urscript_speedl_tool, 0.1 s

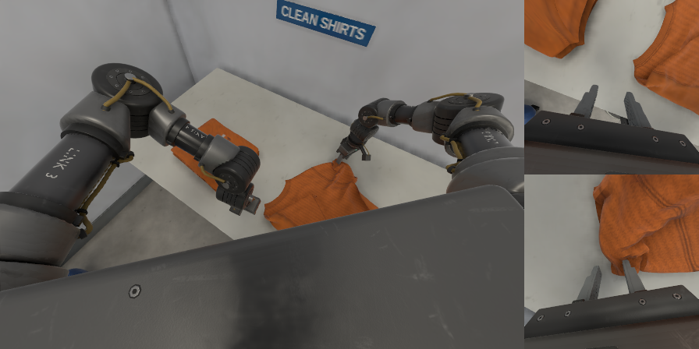R 381 737 475, 0 100 0, -86 0 -51, 39. L -62 623 212, 2 98 18, 91 6 -41, 48. Base. Head -12 62. Camera 765, 0 88 47, 100 0 0

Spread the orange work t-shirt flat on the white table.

speedl(in_tool([-0.002, 0.003, 0.017, 0.00, 0.00, 0.00]), a=5) # right
rq_move(165) # right
speedl(in_tool([0.000, 0.000, 0.000, 0.00, 0.00, 0.00]), a=5) # left
rq_move(144) # left
set_base([0.000, 0.000, 0.00])
set_head([0.00, 0.00])
